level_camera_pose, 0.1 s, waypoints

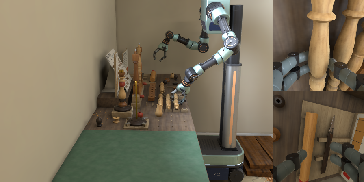R 184 472 2822, -43 90 1, -90 -42 -14, 38, tips 0 -28 145, 12 27 146, -12 27 146. L 266 646 2098, -36 87 34, -91 -41 7, 25, tips 0 22 145, 12 -21 147, -12 -20 146. Base. Camera 681, 0 26 96, 100 1 0
R546618955457590501410458486038t500500500i500500500m500500500 L566662775464587534409459507025t500500500i500500500m500500500 B500500500

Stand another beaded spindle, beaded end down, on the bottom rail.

R546618955457591502410458486039 L566660775464587533409459507010t500475489i500522492m500519493
